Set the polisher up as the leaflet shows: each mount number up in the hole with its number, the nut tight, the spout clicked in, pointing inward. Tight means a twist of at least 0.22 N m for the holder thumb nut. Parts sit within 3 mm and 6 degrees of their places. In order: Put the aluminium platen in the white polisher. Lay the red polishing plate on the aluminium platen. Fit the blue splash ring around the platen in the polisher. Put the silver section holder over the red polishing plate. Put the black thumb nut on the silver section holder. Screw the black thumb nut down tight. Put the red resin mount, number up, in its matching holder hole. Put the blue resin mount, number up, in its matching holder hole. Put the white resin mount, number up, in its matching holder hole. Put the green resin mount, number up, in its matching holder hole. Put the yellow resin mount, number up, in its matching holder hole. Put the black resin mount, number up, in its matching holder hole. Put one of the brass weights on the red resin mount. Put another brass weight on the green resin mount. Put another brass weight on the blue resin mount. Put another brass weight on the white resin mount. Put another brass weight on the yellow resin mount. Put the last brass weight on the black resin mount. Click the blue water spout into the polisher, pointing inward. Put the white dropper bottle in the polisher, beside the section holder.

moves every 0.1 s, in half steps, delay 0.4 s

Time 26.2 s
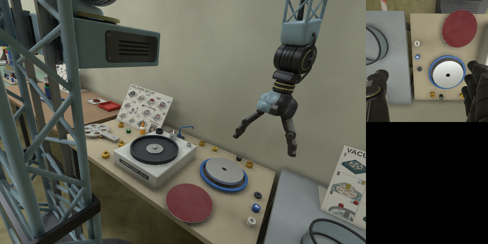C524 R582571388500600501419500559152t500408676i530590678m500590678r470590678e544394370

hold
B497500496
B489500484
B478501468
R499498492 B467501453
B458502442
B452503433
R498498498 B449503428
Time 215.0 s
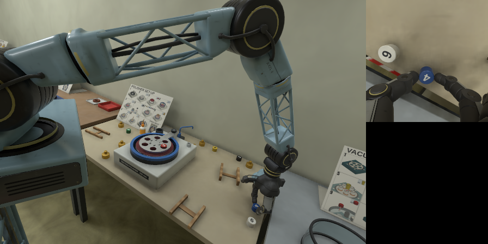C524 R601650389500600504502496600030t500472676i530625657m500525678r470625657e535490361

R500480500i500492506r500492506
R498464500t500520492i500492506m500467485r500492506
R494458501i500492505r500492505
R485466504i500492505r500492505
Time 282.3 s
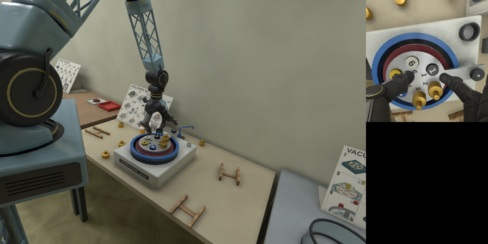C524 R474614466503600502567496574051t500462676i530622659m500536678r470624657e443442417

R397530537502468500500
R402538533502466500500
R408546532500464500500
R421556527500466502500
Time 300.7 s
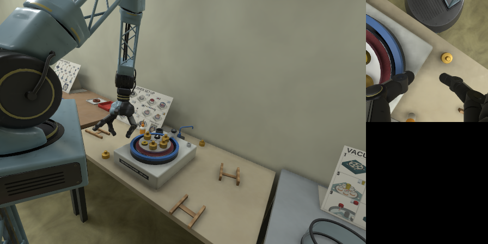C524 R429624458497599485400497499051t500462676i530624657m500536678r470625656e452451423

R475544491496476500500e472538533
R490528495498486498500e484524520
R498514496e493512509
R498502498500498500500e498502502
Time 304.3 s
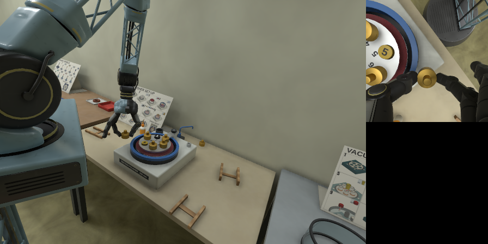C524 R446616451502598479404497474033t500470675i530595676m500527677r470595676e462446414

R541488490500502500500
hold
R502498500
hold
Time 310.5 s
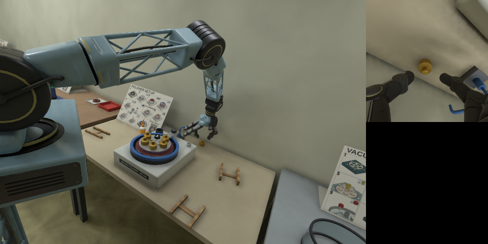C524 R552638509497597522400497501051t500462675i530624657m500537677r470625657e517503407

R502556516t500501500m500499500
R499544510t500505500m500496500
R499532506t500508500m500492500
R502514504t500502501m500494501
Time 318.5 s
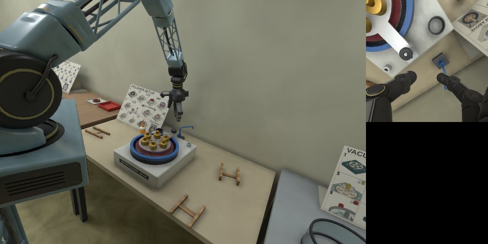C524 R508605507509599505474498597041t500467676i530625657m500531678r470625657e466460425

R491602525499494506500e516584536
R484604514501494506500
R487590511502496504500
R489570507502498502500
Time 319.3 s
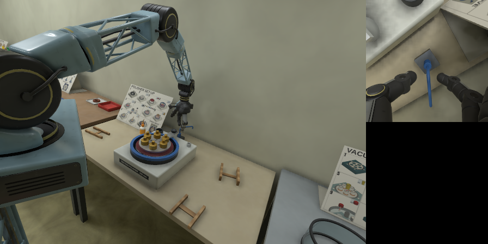C524 R513632522500600503468497595041t500467676i530625657m500531678r470625657e477489436

hold
R502520500
R504538500
R504550500
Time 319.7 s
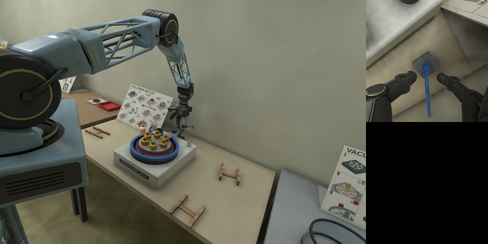C524 R512635523499600503467497594041t500467676i530625657m500531678r470625657e477494437

R504544502
R500534500
R500526500
hold
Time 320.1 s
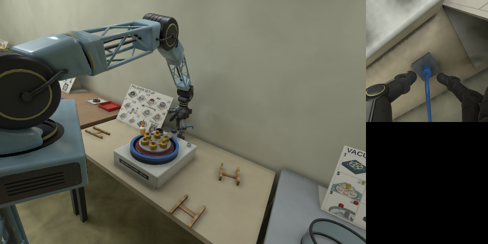C524 R513641523499600503467497594041t500467676i530625657m500531678r470625657e478499439

hold
R500498500
Rt500501500m500499500
R500500500t500505500m500495500
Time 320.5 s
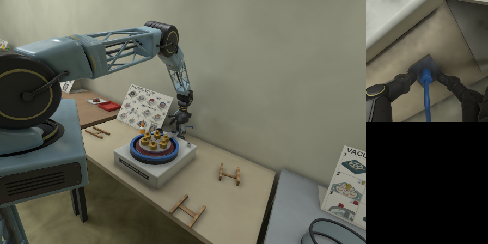C524 R513647523499600503467497594041t500467676i530625657m500531678r470625657e479503440

Rt500508500m500492500
Rt500511500m500489500
Rt500508500m500493500
Rt500505499i500498501m500492498r500499501
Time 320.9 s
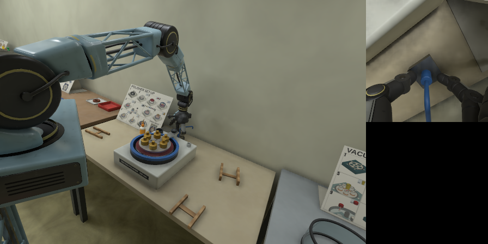C524 R513647523499600503467497594040t500467676i530625657m500530678r470625657e479503440

Rt500513495i500495504m500481492r500496504
Rt500520492i500492506m500470486r500492507
Rt500521491i500492506m500470485r500491507
Rt500521491i500492506r500492506
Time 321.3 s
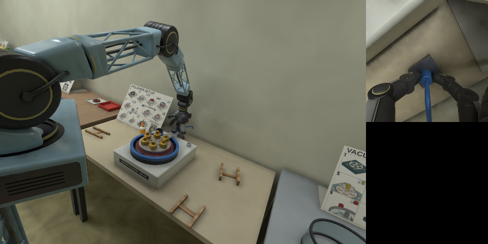C524 R513647523499600503467497594020t500476676i530624657m500520678r470625657e479503440

Ri500492506m500470486r500492506
Ri500492505r500492505
Ri500492505r500492505
Ri500492505r500493505
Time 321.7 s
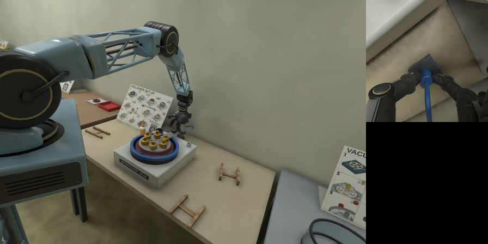C524 R513647523499600503467497594016t500478675i530616664m500517676r470615665e479503440

R500490500i500492505r500492504
R500472500i500492505r500494503
R500460498500502500500i500491504r500499500
R503462492500508500500r500497501
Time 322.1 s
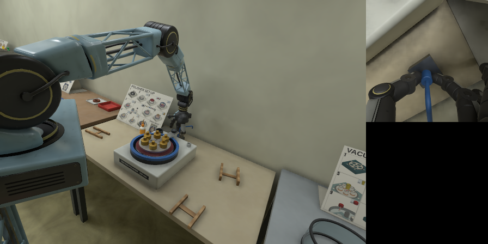C524 R513647523499600503467497594015t500479675i530607669m500517677r470607670e479503440

R504470486500516500500r500496502
R506474481500524500500
R507472475500532500500r500496502
R507470469500536500500
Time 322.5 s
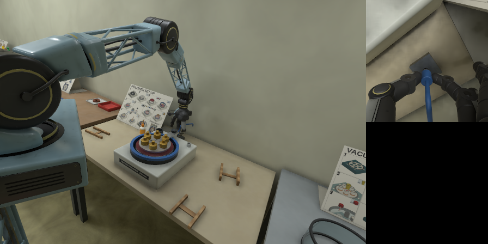C524 R513641523499600503469497595015t500479675i530596675m500517677r470602673e478498439

R507468469500538500500
R507466469500540500500
R507468469500540500500
R507470469500540500500
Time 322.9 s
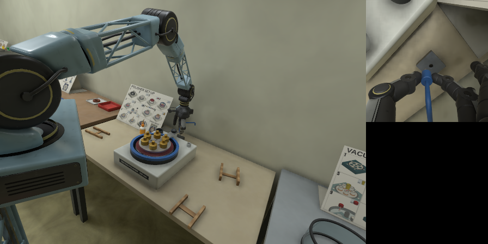C524 R514636519500600504486497599015t500479675i530595676m500517677r470597676e477493437

R509468469500540500500
R507468469500540500500
R509468469500540500500
R505470468500538502500
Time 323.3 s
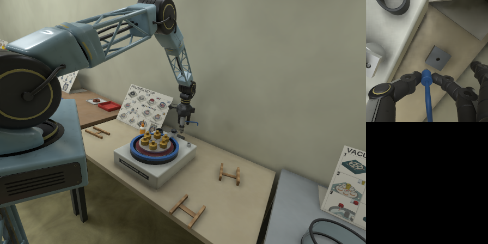C524 R516629512501600504517496598015t500479675i530595676m500517677r470596676e474482434

R507468469500538500500
R507468469500540500500
R507468469500540500500
R507470469498540500500
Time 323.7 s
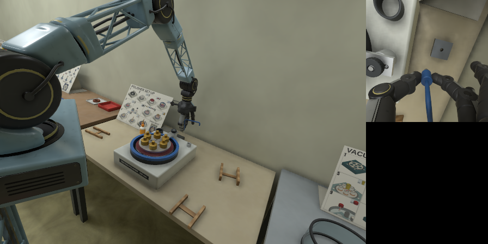C524 R517623506502600504544496590015t500479675i530595676m500517677r470596676e471475432

R509470471498540500500e474474495
R505470470500538500500e474474495
R507468469500538500500
R508468467500540500500
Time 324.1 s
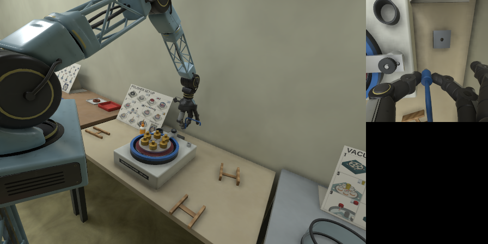C524 R519617499503600503567496574015t500479675i530595676m500517677r470596676e467468430

R507468471500540500500
R507470471500540500500
R507472469500538500500
R507474471500538502500
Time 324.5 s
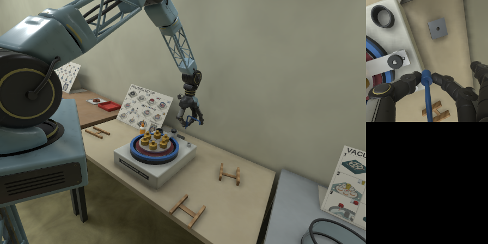C524 R520611493504600502585496553015t500479675i530595676m500517677r470596676e462462428

R507476473500540502500
R507478473498540500500
R507482475498540500500
R505484476500538500500
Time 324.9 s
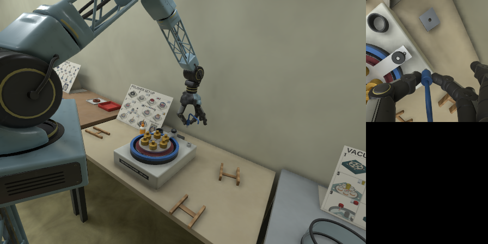C524 R522606488504600502595496531015t500479675i530595676m500517677r470596676e459459427

R507488477500538500500
R507490477500540500500
R504492478500540500500
R504496480500540500500
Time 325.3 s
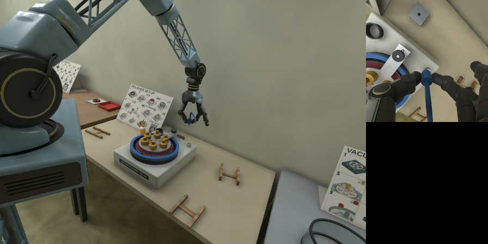C524 R523602482504600500600496500015t500479675i530595676m500517677r470596676e456455425

R506500481500538500500
R504502482500538500500
R504506484498538500500
R504508486498540500500
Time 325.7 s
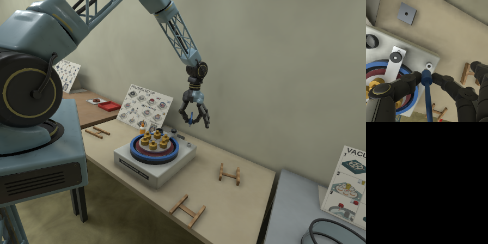C524 R524600478503600500596497472015t500479675i530595676m500517677r470596676e453454425

R503512488500540498500
R503514488500540498500e486516517
R503518488500538500500e488520519
R503522490500538500500
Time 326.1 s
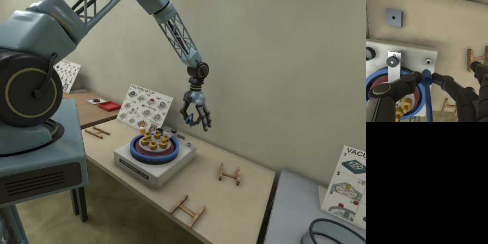C524 R525601475503600498585496447015t500479675i530595676m500517677r470596676e451456427

R503526492502540500500
R501526494502540500500
R501528494500538500500
R502532496500536498500
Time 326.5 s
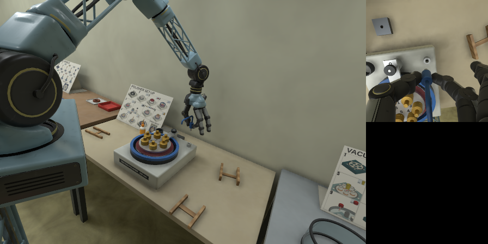C524 R526605472503600497567496426015t500479675i530595676m500517677r470596676e448459431

R502530500500530498500
R500524498500524500500
R500514498500516500500
hold
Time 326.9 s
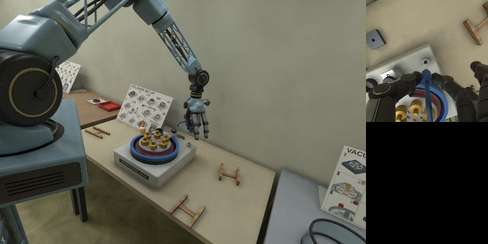C524 R526611472502600497545497411015t500479675i530595676m500517677r470596676e448464434

R500502500
hold
hold
R500516500500502502500
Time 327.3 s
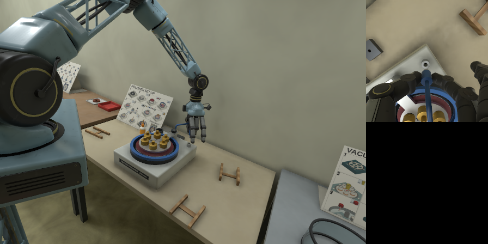C524 R526614471502600497534496406015t500479675i530595676m500517677r470596676e448467436

R500534500
R502544500
R500536502
R498526500
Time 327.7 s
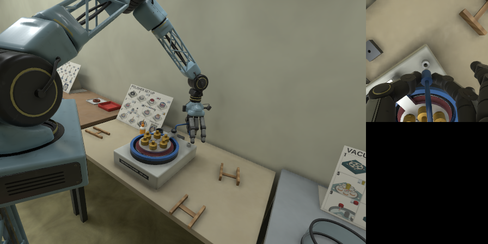C524 R526614471502600497534496406015t500479675i530595676m500517677r470596676e447467437

R498520500
R502516500500502500500
R500514498
R500510500
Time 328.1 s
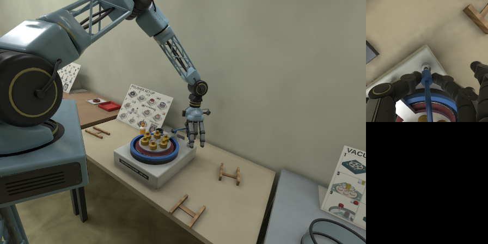C524 R526622472501600496533496406015t500479675i530595676m500517677r470596676e450472439

hold
hold
hold
hold
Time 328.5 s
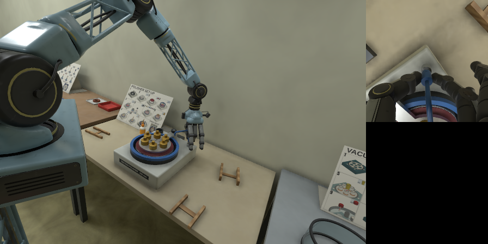C524 R526626472501600496532496405015t500479675i530595676m500517677r470596676e451474440

R500506500
R500512500
R500518500
R500516500
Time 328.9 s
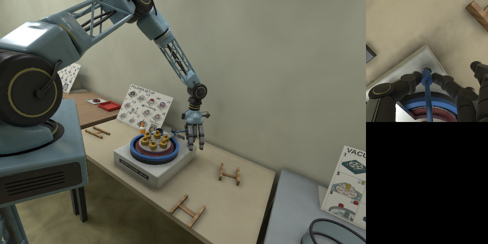C524 R526626472501600496532496405015t500479675i530595676m500517677r470596676e451475440

R500514500
R500518500
R500518500
hold
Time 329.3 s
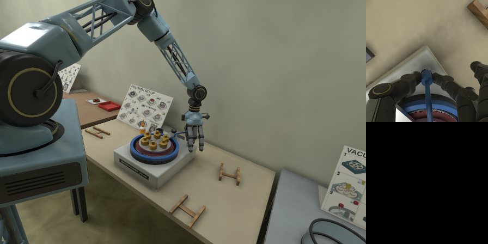C524 R526628472501600496532496405015t500479674i530595676m500517677r470596676e452476440

hold
R500508500
R500500500
R500496500
R500494500
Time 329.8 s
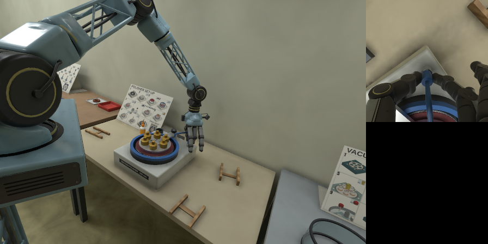C524 R526628472501600496532496405015t500479674i530595676m500518676r470596676e452476440

R500494500
hold
hold
R500498500t500511496m500484493
R500502500t500501500m500499500e496504504
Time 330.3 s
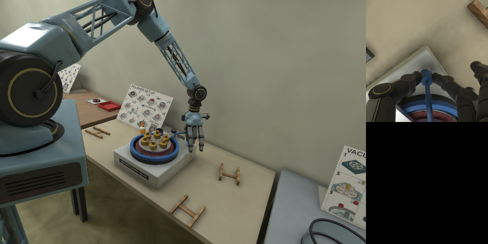C524 R526628472501600496532496405015t500479675i530595676m500517677r470596676e452476440

Rt500499500m500501500
hold
R500500500t500499500
Rt500498500i500502499m500501500r500502499
R500498500t500494500i500504498m500505500r500504498
Rt500489500i500516492m500511500r500516491
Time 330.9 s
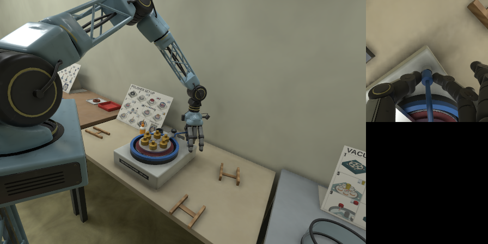C524 R526628472501600496532496405019t500478675i530595676m500520677r470596676e451476441

Rt500491500i500520489m500511500r500518489
Rt500494501i500516490m500507501r500520486
Ri500515489r500515489
R500490500i500510492r500510492
R500472500i500508494r500506495
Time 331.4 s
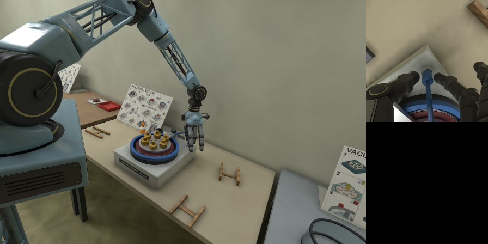C524 R526628472501600496532496405036t500469675i530608669m500529677r470608669e451476441

R500460500500496500500t500496500i500504497m500503500
R500460498500492500500t500495500m500505500
R498466498500482500500t500495500
R498462500500472500500
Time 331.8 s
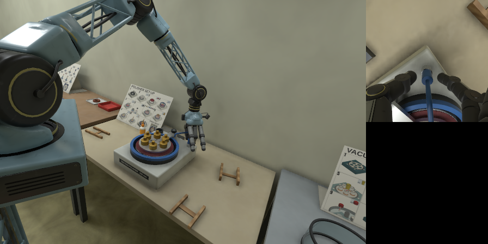C524 R526627472501600496532496405042t500467676i530622659m500532678r470622659e451476441

R498458500500466500500
R500456500500462500500
R498458502500460500500
R496460504500460500500
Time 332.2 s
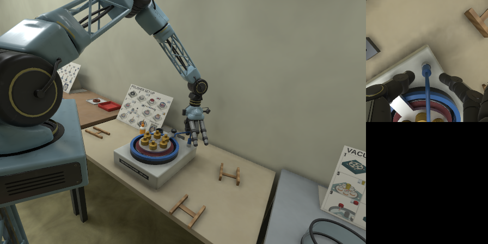C524 R526618472501600497543496410051t500462676i530624658m500536678r470624657e450469437

R489466505498460500500
R487472507498460500500
R483478510498460502500
R481482512500460502500
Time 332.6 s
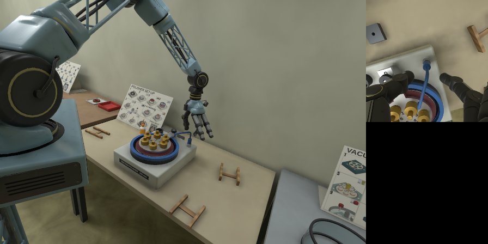C524 R525610472502600498563497422052t500462676i530624658m500536678r470624657e450463433

R476488514500460500500
R470494517500460500500
R466498520500460500500
R465504522500460500500e490496499
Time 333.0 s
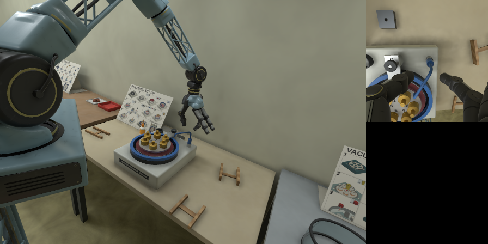C524 R522604474503600498584496446052t500461676i530624658m500536678r470624657e449456428

R465506522500460500500
R461508524500460500500
R461508524500460500500
R461508524500460502500
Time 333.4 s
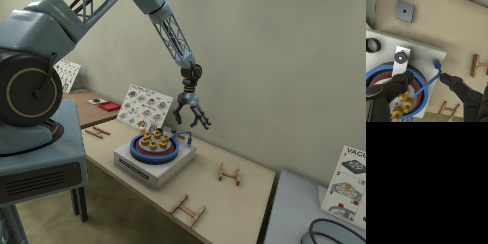C524 R517604477504600499595496469052t500461676i530624658m500536678r470624657e449454427

R461508524500460502500
R461508524500460500500
R461510524500460500500
R459510524500460500500
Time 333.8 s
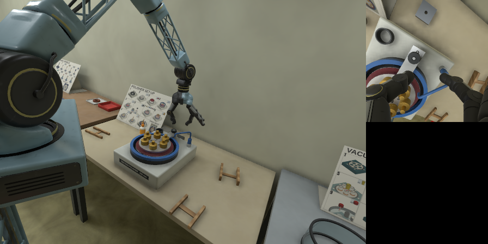C524 R508606483504600500600496500052t500461676i530624658m500536678r470624657e447454427

R461510524500460500500
R461508524500460500500
R461508524500460500500
R463508524500460500500
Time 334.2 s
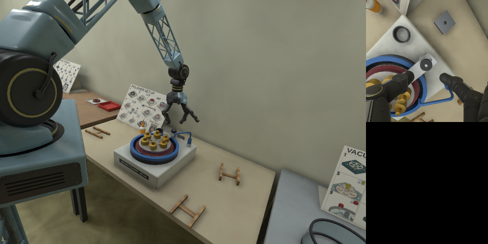C524 R500608488504600501596496528052t500461676i530624658m500536678r470624657e446454427

R461508524500460500500
R461508526500460502500
R461508524500460502500
R461510524500460500500
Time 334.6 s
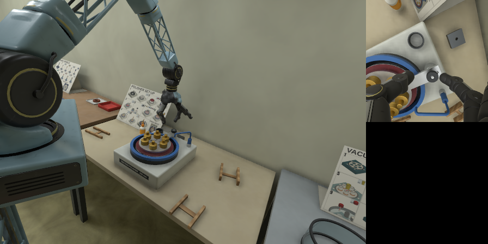C524 R492609493504600502584496554052t500461676i530624658m500536678r470624657e446454427

R461510524500460500500
R459510524500460500500
R461508524500460500500
R461508524500460500500
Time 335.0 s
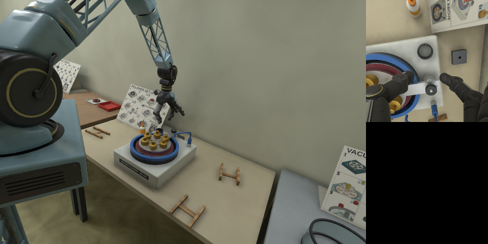C524 R486611497503600502568496573052t500461676i530624658m500536678r470624657e446455428

R461508524500460502500
R463510524500462502500
R463510524500460500500
R461508524500460500500
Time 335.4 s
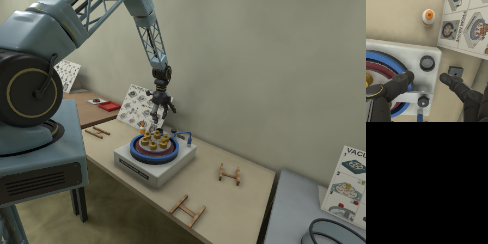C524 R476613503503600503541496591052t500461676i530624658m500536678r470624657e446457429

R459508524500460500500
R461508524500460500500e495512511
R463510524500460500500e495514511
R461508526500460500500
